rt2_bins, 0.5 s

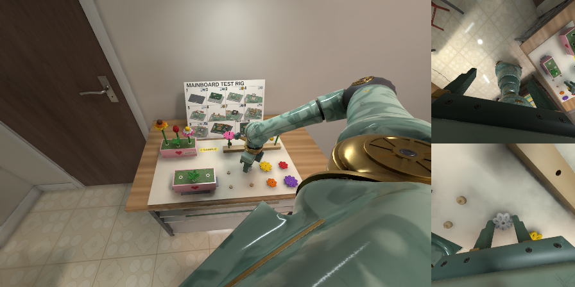R 322 -428 31, 0 0 -100, 26 -97 0, 41. L 454 190 445, 0 0 -100, 0 -100 0, 110. Base. Camera 115 -52 608, 52 -45 -73, -65 -76 0

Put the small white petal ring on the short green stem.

0 142 127 171 128 129 128 174 128 128 128 128 128 128 0 128 128 128
